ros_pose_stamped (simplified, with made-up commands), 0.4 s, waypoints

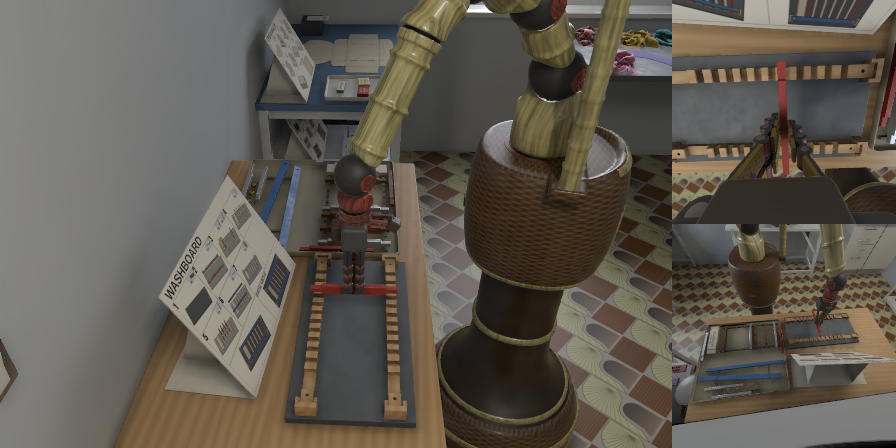R 396 475 114, 0 -1 -100, 25 -97 1, 11. Base. Camera 154 1376 950, 24 -77 -59, -96 -29 -1
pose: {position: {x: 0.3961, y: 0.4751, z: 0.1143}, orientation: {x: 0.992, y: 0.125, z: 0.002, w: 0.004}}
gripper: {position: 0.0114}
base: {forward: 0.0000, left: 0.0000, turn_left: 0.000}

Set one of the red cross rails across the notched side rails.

pose: {position: {x: 0.3643, y: 0.5943, z: 0.1079}, orientation: {x: 0.992, y: 0.126, z: 0.001, w: -0.001}}
gripper: {position: 0.0000}
